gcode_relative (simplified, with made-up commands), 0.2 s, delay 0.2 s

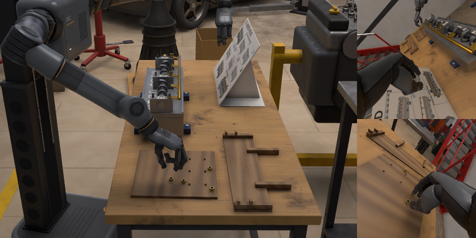R 597 -412 72, 0 0 -100, 99 16 0, 21, tips 17 28 124, 25 65 125, 6 66 124, -13 41 67. L 620 340 235, 1 0 -100, -27 96 0, 20, tips 17 -29 123, 25 -65 125, 6 -65 124, -13 -40 67. Base. Camera 927 -1641 865, -21 87 -45, 97 24 0

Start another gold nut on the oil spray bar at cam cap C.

T2 G91 G1 X0.0 Y0.0 Z0.0 A0.0 B0.0 C0.0 S20.4
